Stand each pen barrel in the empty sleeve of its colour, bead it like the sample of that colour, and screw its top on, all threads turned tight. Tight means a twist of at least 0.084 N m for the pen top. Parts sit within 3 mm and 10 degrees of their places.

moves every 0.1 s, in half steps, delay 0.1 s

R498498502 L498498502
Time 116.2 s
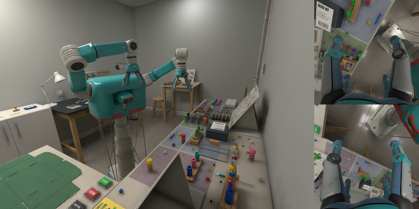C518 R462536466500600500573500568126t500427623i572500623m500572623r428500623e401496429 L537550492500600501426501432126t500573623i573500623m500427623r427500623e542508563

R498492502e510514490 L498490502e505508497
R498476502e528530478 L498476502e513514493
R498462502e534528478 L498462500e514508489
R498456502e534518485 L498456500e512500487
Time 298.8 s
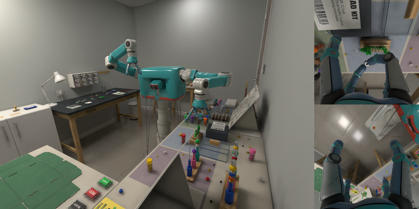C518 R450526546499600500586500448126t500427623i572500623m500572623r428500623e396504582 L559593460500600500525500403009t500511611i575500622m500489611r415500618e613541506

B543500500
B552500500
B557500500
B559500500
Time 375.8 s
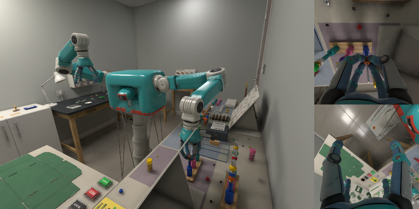C518 R397526463499600500585500448126t500427623i572500623m500572623r428500623e344504500 L528599379499600496525496403013t500513623i513500624m500487624r486500624e573528437

Lt500504500i505500500m500495500r496500500
Lt500505500i507500500m500493500r494500500
Lt500504500
Lm500497500
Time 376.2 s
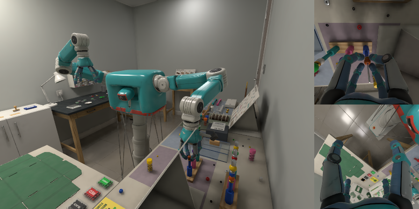C518 R397526463499600500585500448126t500427623i572500623m500572623r428500623e344504500 L529599379499600496525496403022t500518623i517500624m500482623r482500623e573529437

hold
Lt500501500
hold
hold
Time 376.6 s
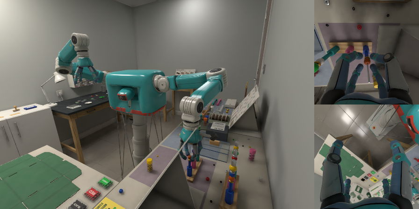C518 R397526463499600500585500448126t500427623i572500623m500572623r428500623e344504500 L528599379499600496525496403027t500520623i521500624m500480624r479500623e573529437

L500466502
L500434502
L500416502
L500412502
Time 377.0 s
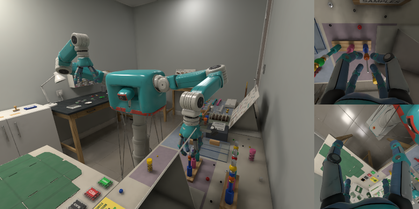C518 R397526463499600500585500448126t500427623i572500623m500572623r428500623e344504500 L528592379499600496525496403028t500521623i521500624m500480624r479500624e572523437

L502414502
L502420502
L499422504
L497432513
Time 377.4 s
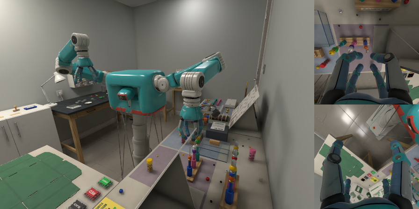C518 R397526463499600500585500448126t500427623i572500623m500572623r428500623e344504500 L529574379499600496525496403028t500521623i521500624m500480624r479500624e569509441

L489478537
L481524557
L472538541502500500500
L464536514
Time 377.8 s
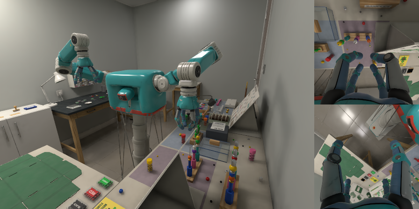C518 R397526463499600500585500448126t500427623i572500623m500572623r428500623e344504500 L526569386499600496525496403028t500521623i521500624m500480624r479500624e566498447

L462536502e526588458
L461532500502500502500e536642449
L453532492e513664436
L445538483502498500500e480642433
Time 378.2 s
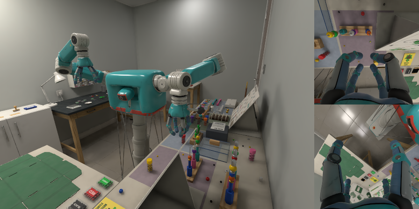C518 R397526463500600500585500447126t500427623i572500623m500572623r428500623e344504500 L517577388499600497524497403028t500521623i521500624m500480624r479500624e570516438

L432538480
L423542474
L416546469
L411548464502500500500
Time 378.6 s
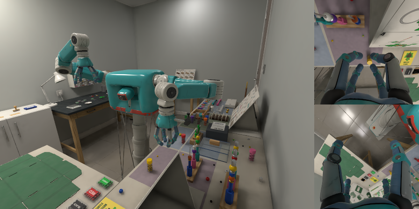C518 R397526463499600500585500448126t500427623i572500623m500572623r428500623e344504500 L505585383499600498525498403028t500521623i521500624m500480624r479500624e562542424

L412548461
L412546461
L412544461500500500500
L412544461
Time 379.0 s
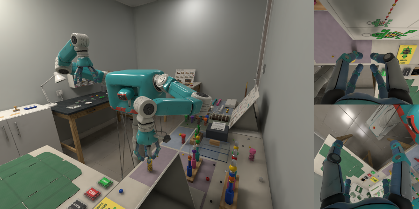C518 R397526463499600500585500447126t500427623i572500623m500572623r428500623e344504500 L483597374500600499525499403028t500521623i521500624m500480624r479500624e543554413

L414546463500500500500
L423548465
L435550471
L459544482
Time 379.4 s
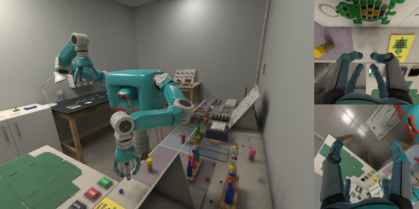C518 R397526463499600500585500447126t500427623i572500623m500572623r428500623e344504500 L464608365500600500525500403028t500521623i521500624m500480624r479500624e522560408

L480534492
L493518497
L500504500500500500500
L500498502
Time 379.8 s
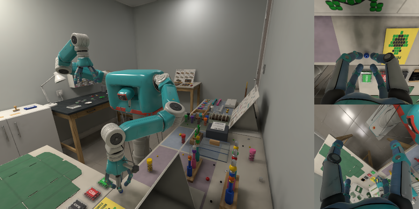C518 R397526463499600500585500448126t500427623i572500623m500572623r428500623e344504500 L458616362500600500525500403028t500521623i521500624m500480624r479500624e514563408

hold
hold
hold
hold
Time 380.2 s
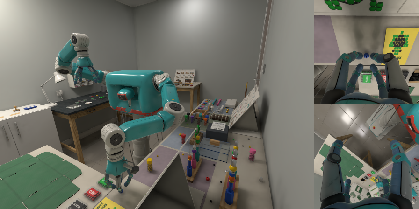C518 R397526463499600500585500448126t500427623i572500623m500572623r428500623e344504500 L458616362500600500525500403028t500521623i521500624m500480624r479500624e514563408

hold
hold
L502496502
hold
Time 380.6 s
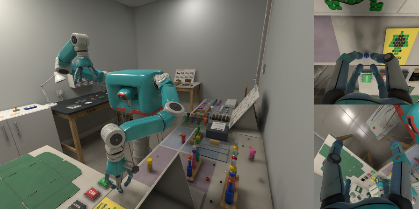C518 R397526463500600500585500448126t500427623i572500623m500572623r428500623e344504500 L458616362500600500525500403028t500521623i521500624m500480624r479500624e514563408

hold
L500500502
L500512502
L501524504
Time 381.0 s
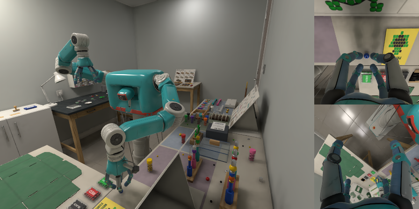C518 R397526463499600500585500448126t500427623i572500623m500572623r428500623e344504500 L458616362500600500525500403028t500521623i521500624m500480624r479500624e514563408

L501526504
L500520502
L500514500
L500510500
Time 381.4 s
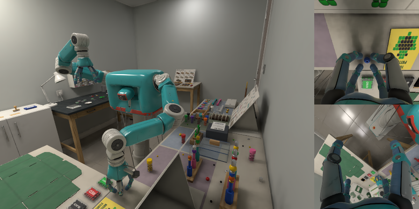C518 R397526463499600500585500448126t500427623i572500623m500572623r428500623e344504500 L458622362500600500525500403028t500521623i521500624m500480624r479500624e513565409

L500504502
L502504502
hold
hold
